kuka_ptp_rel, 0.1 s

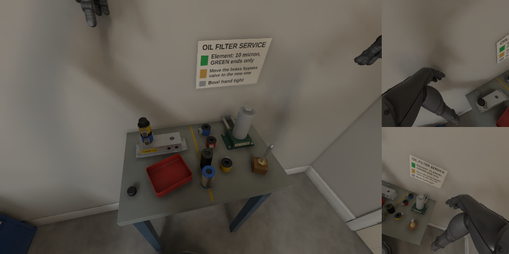R joints 51 106 -1 100 114 -90 24, 332 -458 1186, 4 26 -97, 99 -11 1, 96, tips 15 -12 123, 21 106 124, 4 106 125, -13 107 122, -28 104 102. L joints 119 13 -54 67 62 -113 44, 550 79 1247, 0 0 -100, -100 0 0, 96, tips 15 12 123, 21 -106 124, 4 -106 125, -13 -107 122, -28 -104 102. Torso joints 218. Base. Head -12 38. Camera 133 -21 1308, 69 -17 -70, -21 -98 2

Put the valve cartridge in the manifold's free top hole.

R: PTP_REL {A1 4.51, A2 -3.06, A3 -4.30, A4 1.79, A5 -1.41, A6 -0.29, A7 -0.09}
L: PTP_REL {A1 -0.14, A2 0.04, A3 -0.01, A4 0.11, A5 -0.01, A6 0.04, A7 0.05}
